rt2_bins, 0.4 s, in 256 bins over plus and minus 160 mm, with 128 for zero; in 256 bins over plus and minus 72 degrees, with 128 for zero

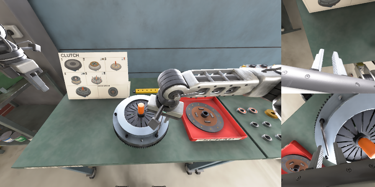R 329 -86 138, 12 -4 -99, 34 94 0, 28. L 419 419 233, 0 0 -100, -34 -94 1, 24. Base. Head 0 45. Camera 121 0 495, 71 0 -71, 0 -100 0

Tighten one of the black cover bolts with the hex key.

0 133 126 128 127 126 128 189 128 128 128 128 128 128 200 128 128 128 128 128
